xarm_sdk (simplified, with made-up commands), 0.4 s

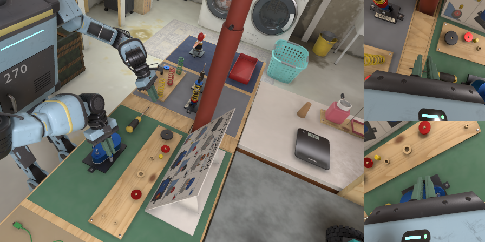R 485 -61 95, 41 -10 -91, -25 -97 0, 8. L 491 285 116, 51 2 -86, 6 -100 1, 12. Base. Camera 841 -521 884, -17 68 -71, 91 39 16
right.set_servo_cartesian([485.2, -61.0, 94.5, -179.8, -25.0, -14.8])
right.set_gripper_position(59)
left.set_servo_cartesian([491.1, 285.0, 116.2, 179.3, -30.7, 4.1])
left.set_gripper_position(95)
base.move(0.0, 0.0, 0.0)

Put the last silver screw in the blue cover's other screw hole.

right.set_servo_cartesian([472.7, -44.5, 77.9, -179.7, -24.5, -15.1])
right.set_gripper_position(0)
left.set_servo_cartesian([490.9, 284.8, 115.6, 179.3, -30.6, 4.1])
base.move(0.1, -0.2, 0.0)
